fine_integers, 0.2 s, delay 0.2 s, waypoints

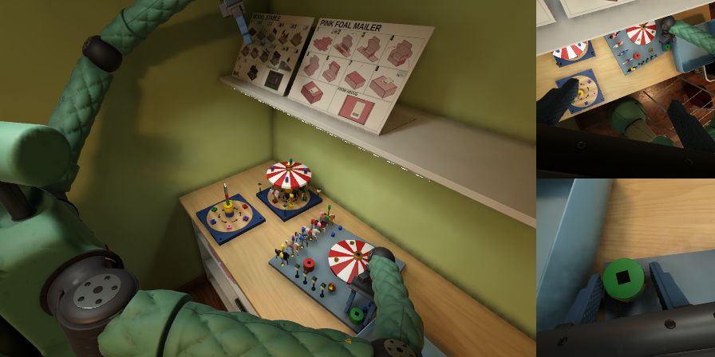R 633 -564 37, -72 -3 -69, -4 100 0, 58. L 741 -32 834, 12 -33 -94, -71 -69 15, 110. Base. Camera 88 -685 968, 60 55 -58, 66 -75 -4
63336,-56422,3742,459,-23369,164,5763,74055,-3153,83380,26467,-10736,3519,11000,0,0,0

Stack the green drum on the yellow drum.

63347,-56416,3740,462,-23387,163,1925,74024,-3154,83409,26536,-10675,3487,11000,-1,3,-2
